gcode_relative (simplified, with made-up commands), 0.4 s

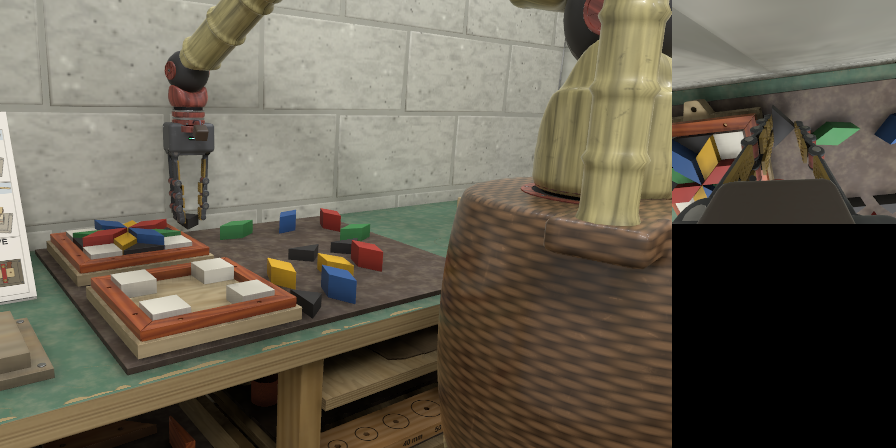R 844 24 926, -2 0 -100, -26 -97 0, 34. Base. Camera -138 673 1186, 65 -73 -23, -74 -67 5

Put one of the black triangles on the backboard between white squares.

G91 G1 X-36.6 Y23.2 Z49.7 A0.0 B-0.2 C9.9 S24.9
